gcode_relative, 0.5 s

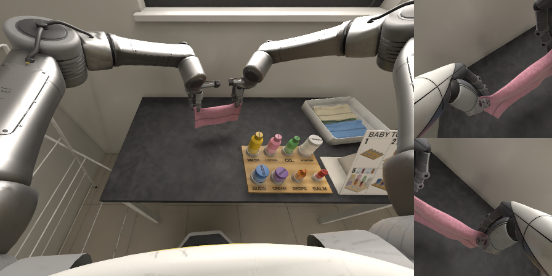R 705 -191 204, -15 -1 -99, 99 7 -15, 3, tips 18 44 133, 24 63 135, 7 64 134, -11 60 132. L 690 -2 202, -15 -1 -99, -99 -7 15, 2, tips 18 -44 133, 25 -61 135, 7 -63 135, -11 -56 132. Base. Head -4 52. Camera 135 -7 690, 61 -4 -79, -7 -100 0

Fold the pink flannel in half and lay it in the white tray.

T1 G91 G1 X-1.0 Y2.1 Z1.7 A0.0 B0.0 C0.0 S0.0
T2 G91 G1 X-1.3 Y2.3 Z0.9 A-0.1 B-0.1 C0.0 S0.0
M100 (base) 8.4 -11.7 -0.2
